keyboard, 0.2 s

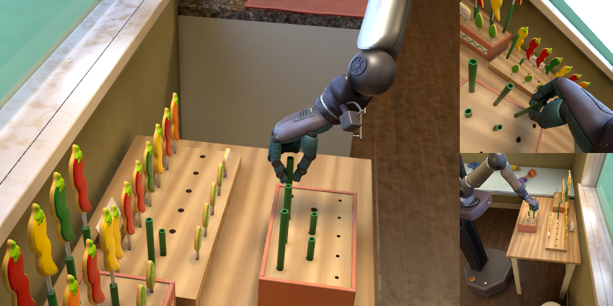R 120 675 940, -1 100 -1, -99 -1 17, 3, tips 15 37 124, 24 58 125, 6 52 124, -10 41 62, -22 39 56. Base. Camera 863, 1 56 83, 100 -2 0

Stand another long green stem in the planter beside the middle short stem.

> f5 x3
